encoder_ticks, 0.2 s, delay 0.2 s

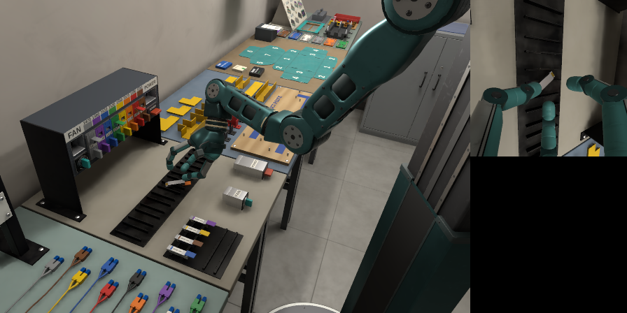R joints 47 21 75 27 -112 -1, 465 -244 66, 59 2 -81, 53 -76 37, 34, tips 0 -20 152, 31 18 152, -17 10 153. Torso joints 811. Base. Camera 395 551 684, -8 -81 -58, -100 4 7
2579,2283,2896,2359,776,2038,34,0,-20,152,31,18,152,-17,10,153,811,0,0,2048

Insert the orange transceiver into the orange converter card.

2579,2284,2896,2359,776,2038,41,0,-19,153,40,23,152,-17,10,153,811,0,0,2048
